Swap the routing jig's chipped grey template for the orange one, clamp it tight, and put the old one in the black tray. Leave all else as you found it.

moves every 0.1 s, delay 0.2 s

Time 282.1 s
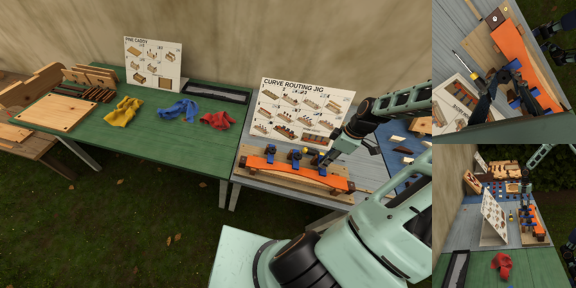C553 R619652345500600500432500427035e593523286

R502500500500534500500e492498507
hold
hold
R501500500500500500500
hold
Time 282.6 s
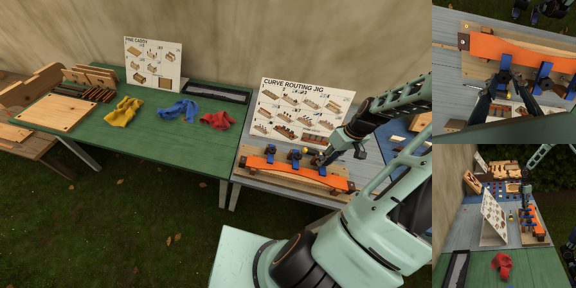C553 R619652346501600501402501482035e587521291

hold
R502500500500493500511
R502500500500484500500
R501500500500466499500
R500501499499449500500e515504489
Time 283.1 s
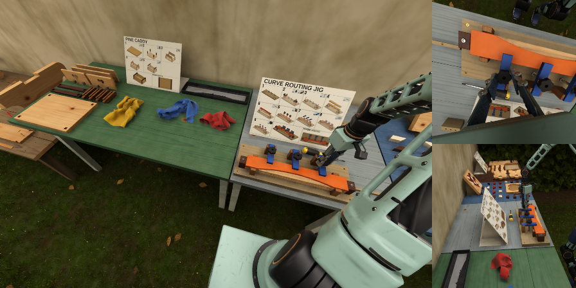C553 R619652346501600501403501476037e587521291

R499501500499442500500
R500500500500441500500
R500500500500441500500e517507486
R500500500500442500500
R500501500500442501500
